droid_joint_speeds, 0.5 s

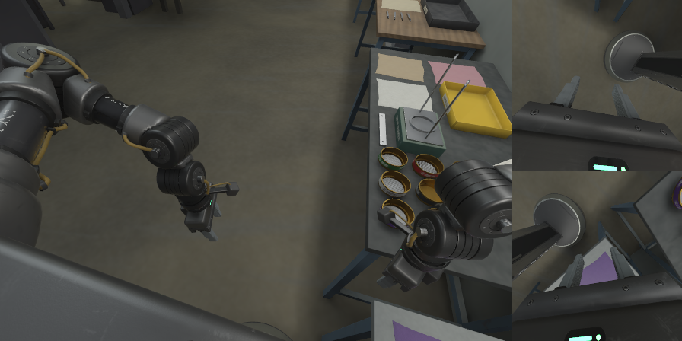R joints 94 31 -116 136 -71 -14 132, 357 -216 227, 0 0 -100, 87 -50 0, 50. L joints 88 40 -116 133 -59 -21 100, 362 211 194, 3 -19 -98, -97 -25 1, 60. Torso joints 935. Base. Head 17 52. Camera 123 23 785, 59 18 -78, 30 -96 0

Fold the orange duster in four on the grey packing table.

[0.00, 0.00, 0.00, 0.00, 0.00, 0.01, 0.01, 0.55, 0.00, 0.00, 0.00, -0.01, 0.00, 0.00, 0.00, 0.45, 0.000, 0.000, 0.000, -0.316, 0.00, 0.00]
